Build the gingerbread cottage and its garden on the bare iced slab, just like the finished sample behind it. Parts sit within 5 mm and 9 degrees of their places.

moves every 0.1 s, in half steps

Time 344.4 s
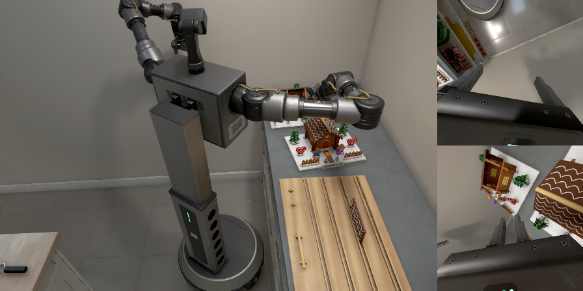C542 R590735574477575562558562447019e610675470 L431716676500600500420500560110e381623645

R503484431497486495500
R503490460498492497500
R501496483
hold
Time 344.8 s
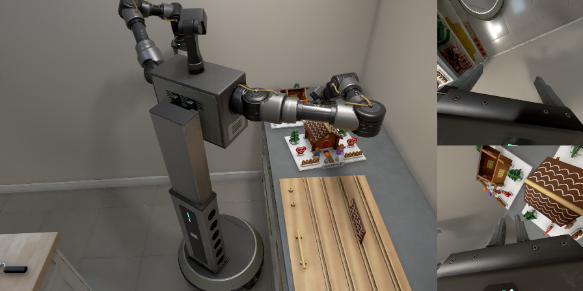C542 R590732564475576559563559450019e608674461 L431716675500600500420500560110e381623645

hold
hold
hold
B500500496
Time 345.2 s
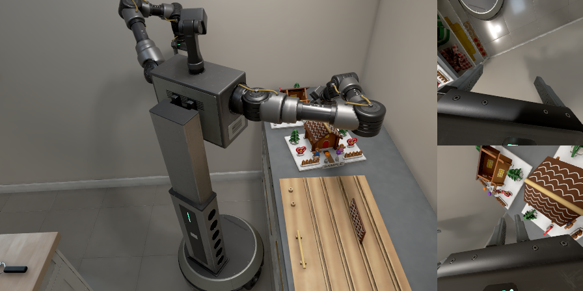C542 R590732564474577559563559450019e608674461 L431717676500600500420500560110e381623645

B500500489
B500500479
B500500471
R502500496 L503498498 B500500463
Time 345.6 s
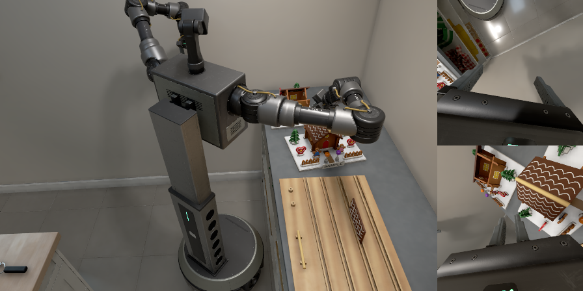C542 R593732556478577560560559446019e604674453 L441717677500600500424500565110e388623649

L503498498 B500500455
B500500448
R501500497 L502500499 B500500442
B500500436
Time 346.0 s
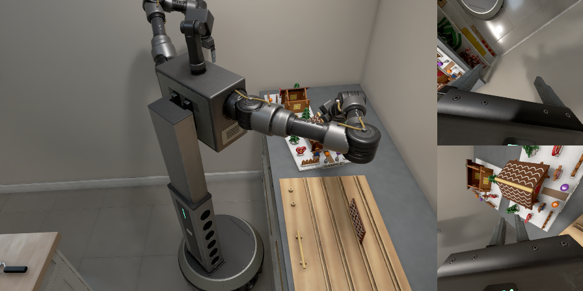C542 R597732533488577563550559437019e593674432 L467717677500600500435500576110e408623658

B500500430
L502498499 B500500426
B500500422
B500500419
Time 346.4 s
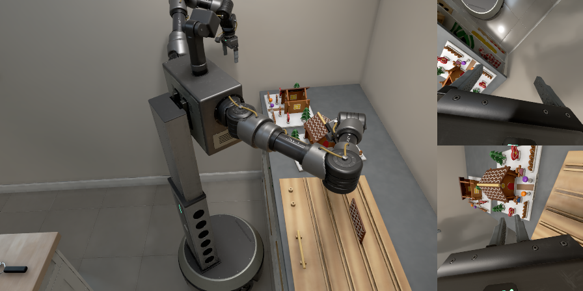C542 R597732501503577564535559428019e570674404 L502717671500600500454500589110e440623665

R499500498 B500500418
L500500500 B500500415
B500500415
B500500416
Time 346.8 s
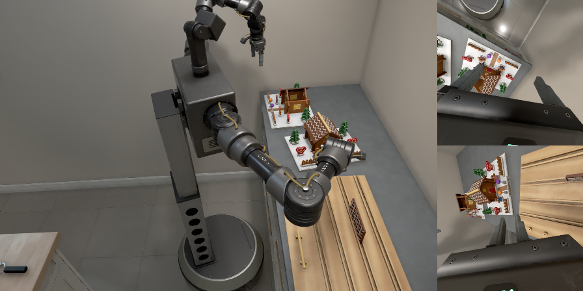C542 R588732467518577562516560421019e539674380 L538717655500600500477500597110e476623664

B500500417
B500500418
B500500422
B500500426
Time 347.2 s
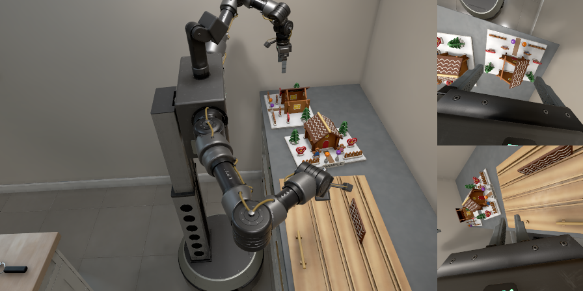C542 R572732438532577556497560420019e503674364 L567717632500600500500500600110e510623656

L498500501 B500500431
B500500437
B500500443
L498500501 B500500450
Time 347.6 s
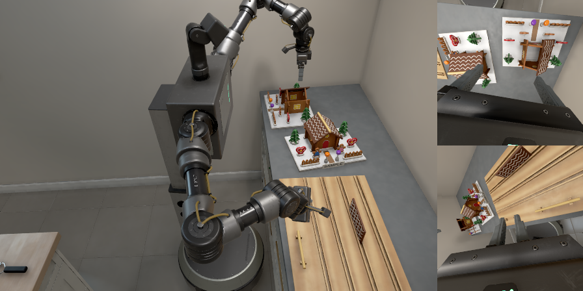C542 R555732418542577549483560422019e473674358 L586717610500600500519500598110e535623643

B500500457
R501498502 L499500503 B500500465
L499500503 B500500472
R502500503 L499500503 B500500481
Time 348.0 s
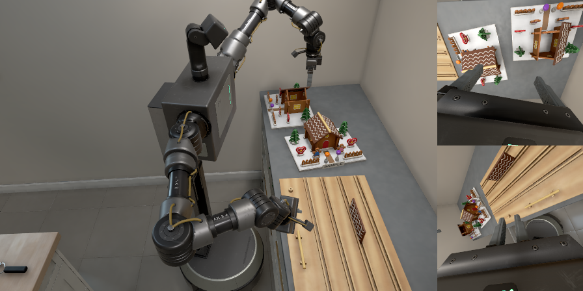C542 R544732409547577544475560424019e455674357 L594716597500600500528500596110e548623634

B500500489
R502500503 L498500504
hold
hold
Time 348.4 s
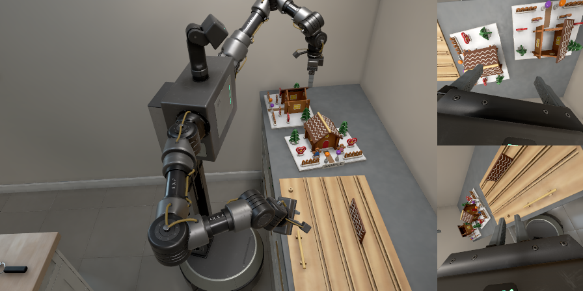C542 R543732408547577544474560424019e452674357 L595716595500600500529500596110e550623632

hold
L500500500
hold
hold
hold
